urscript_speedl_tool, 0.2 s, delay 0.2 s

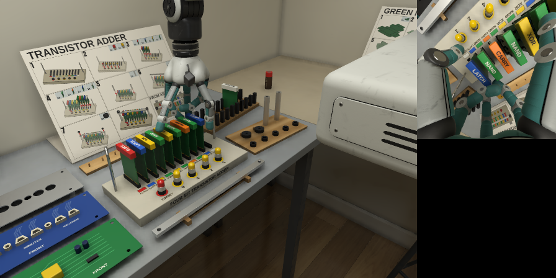R -61 334 691, -2 100 -8, -68 4 73, 60, tips 0 -74 146, 111 -36 129, 12 17 147, -12 16 146, 16 5 117. Base. Camera 441, -2 50 86, 100 4 0

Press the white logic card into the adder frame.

speedl(in_tool([-0.092, 0.038, -0.152, -0.01, 0.01, -0.07]), a=5)
rq_move(158)
set_thumb([0.000, 0.000, 0.000])
set_index([0.000, 0.000, 0.000])
set_middle([0.000, 0.000, 0.000])
set_ring([0.000, 0.000, 0.000])
set_little([0.000, 0.000, 0.000])
set_base([0.000, 0.000, 0.00])
